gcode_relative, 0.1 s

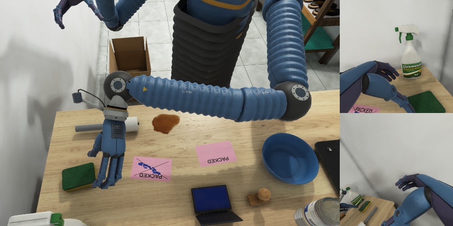R 634 -206 225, 55 76 -35, 82 -57 4, 116, tips 15 -27 139, 23 111 142, 6 111 142, -11 111 137. L 955 184 100, 59 -15 -80, -45 -88 -16, 87, tips 15 10 141, 23 -92 142, 6 -92 142, -10 -94 137. Camera 1007 474 703, -45 -33 -83, -62 78 2

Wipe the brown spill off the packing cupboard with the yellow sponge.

T2 G91 G1 X5.6 Y-6.4 Z-2.7 A0.0 B0.0 C0.0 S87.5
